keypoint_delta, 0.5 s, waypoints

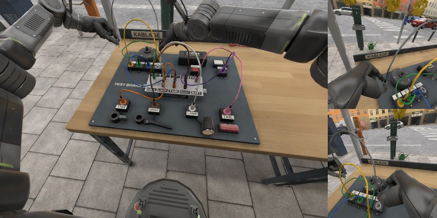R -15 284 525, -65 76 11, 15 -2 99, 1, tips 14 35 125, 16 58 126, 7 44 65, -10 42 58, -21 41 53. L -227 292 596, 65 74 -14, -21 0 -98, 1, tips 14 -35 124, 16 -58 127, 7 -45 63, -10 -43 56, -21 -41 51. Base. Camera 420, -2 82 57, 100 2 0

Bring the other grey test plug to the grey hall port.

R495552499501500505500500496t502508498i501492498m500500500r500500500l501500500 L500500500500500505498500497t501492498i501508498m500501502r500501502l500501502 B500500500
